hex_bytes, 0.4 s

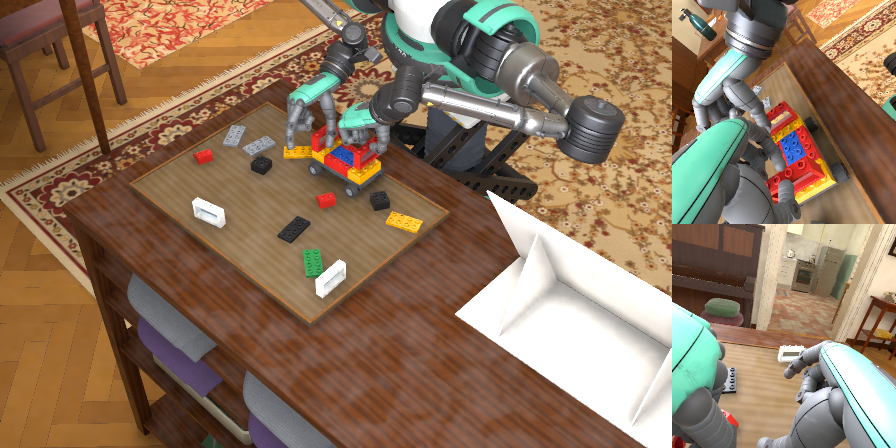R -60 1040 1281, -3 85 -53, -86 -29 -42, 47, tips 15 4 124, 15 89 125, 6 44 74, -10 40 66, -21 39 60. L 49 1040 1258, 3 100 0, 74 -2 -67, 4, tips 18 -33 106, 19 -59 108, 6 -45 63, -10 -42 56, -22 -42 51. Base. Camera 1969, -1 70 71, 100 1 0

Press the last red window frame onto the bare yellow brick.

7D77F085180080080080D8008008008008008008008008008008008008008008007FA8028BD800800800FFF800800800800800800800800800800800800800800800800800800
